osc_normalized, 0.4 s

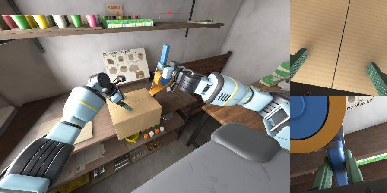R 593 -359 387, 100 -3 2, 3 100 9, 22. L 594 -129 186, -1 -51 -86, -100 1 0, 109. Base. Head -27 40. Camera 161 -38 597, 68 -34 -65, -45 -89 0

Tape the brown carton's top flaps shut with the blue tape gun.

[0.006, 0.233, 0.021, -0.273, 0.009, -0.009, 1.00, 0.000, 0.000, 0.000, 0.000, 0.000, 0.000, -0.99, 0.000, 0.000, 0.000, 0.000, 0.000]
